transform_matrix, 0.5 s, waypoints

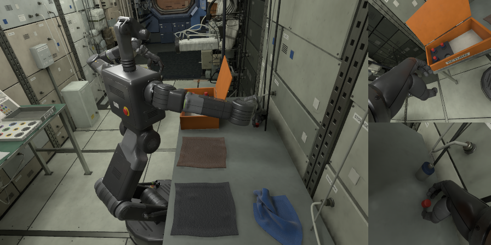R 579 -373 25, 0 -5 -100, 100 2 0, 44, tips 15 17 124, 24 76 125, 6 76 125, -10 40 66, -22 40 59. L 343 289 291, 0 1 -100, -82 58 1, 41, tips 15 -19 124, 24 -75 125, 6 -75 125, -10 -40 66, -22 -39 59. Base. Camera -482 -910 797, 55 63 -55, 72 -69 -7
right matrix: -0.019 1.000 0.001 0.579 0.999 0.019 -0.045 -0.373 -0.045 0.000 -0.999 0.025; gripper: 0.044; thumb: 0.015 0.017 0.124; index: 0.024 0.076 0.125; middle: 0.006 0.076 0.125; ring: -0.010 0.040 0.066; little: -0.022 0.040 0.059
left matrix: -0.576 -0.818 -0.004 0.343 -0.818 0.576 0.008 0.289 -0.004 0.008 -1.000 0.291; gripper: 0.041; thumb: 0.015 -0.019 0.124; index: 0.024 -0.075 0.125; middle: 0.006 -0.075 0.125; ring: -0.010 -0.040 0.066; little: -0.022 -0.039 0.059
base: 0.000 0.000 0.000

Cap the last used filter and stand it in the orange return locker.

right matrix: -0.019 1.000 0.001 0.579 0.999 0.019 -0.046 -0.373 -0.046 0.001 -0.999 0.020; gripper: 0.038; thumb: 0.015 0.022 0.124; index: 0.024 0.072 0.125; middle: 0.006 0.071 0.125; little: -0.021 0.039 0.059
left matrix: -0.576 -0.818 -0.003 0.343 -0.818 0.576 0.009 0.288 -0.005 0.008 -1.000 0.291; gripper: 0.042; thumb: 0.016 -0.018 0.124; little: -0.021 -0.039 0.060
